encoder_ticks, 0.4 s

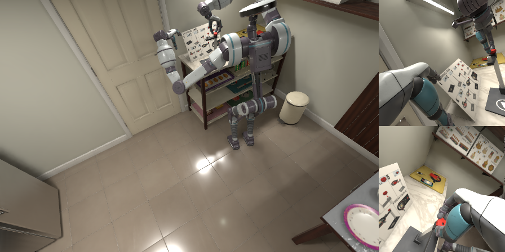R joints 158 -4 -102 98 124 -110 172, 502 175 1185, 0 0 -100, 17 -99 0, 23, tips 23 36 153, 33 75 153, 10 83 155. L joints 30 54 47 113 102 -87 -17, 529 528 1160, 30 -39 -87, -76 45 -46, 119, tips 21 14 152, 30 -130 154, 6 -130 154. Torso joints 418. Base. Camera -1176 701 1976, 63 -5 -77, -22 -97 -11
3851,2003,886,3167,3456,801,4002,23,23,36,153,33,75,153,10,83,155,2392,2664,2581,3330,3213,1054,1856,119,21,14,152,30,-130,154,6,-130,154,418,0,0,2048

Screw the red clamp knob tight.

3849,2000,884,3167,3461,802,4007,26,23,34,153,33,76,153,10,85,155,2392,2664,2582,3330,3214,1054,1856,119,21,14,152,30,-130,154,6,-130,154,418,0,0,2048
